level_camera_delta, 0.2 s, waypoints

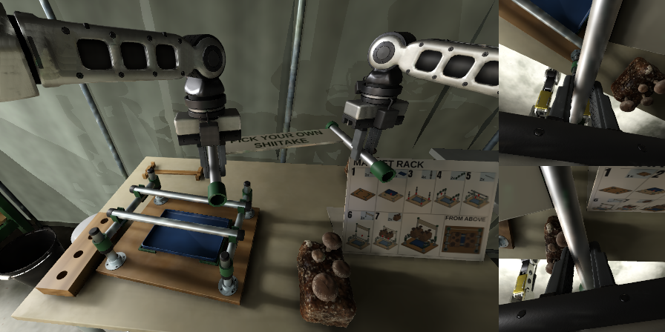R 262 267 405, 2 99 -10, 98 0 19, 21. L -72 267 340, 2 100 -9, 98 0 19, 21. Base. Camera 609, 0 60 80, 100 0 0

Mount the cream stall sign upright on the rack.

R499499500500500500479 L500499499502499500479 B546497425
